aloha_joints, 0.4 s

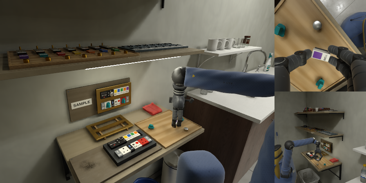R joints 168 22 -134 106 -73 64 -6, 578 -150 75, 1 -2 -100, -95 32 -1, 38, tips 0 -32 177, 15 28 178, -15 31 178. Torso joints 186. Base. Camera -209 233 602, 91 -17 -38, -17 -98 2
[2.931, 0.383, -2.331, 1.854, -1.271, 1.113, -0.109, 0.25, 0.000, -0.032, 0.177, 0.015, 0.028, 0.178, -0.015, 0.031, 0.178, 0.186, 0.000, 0.000, 0.000]

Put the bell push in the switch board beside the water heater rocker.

[2.868, 0.301, -2.168, 1.826, -1.207, 1.138, -0.346, 0.14, 0.000, -0.025, 0.175, 0.015, 0.025, 0.177, -0.015, 0.024, 0.177, 0.186, 0.000, 0.000, 0.000]
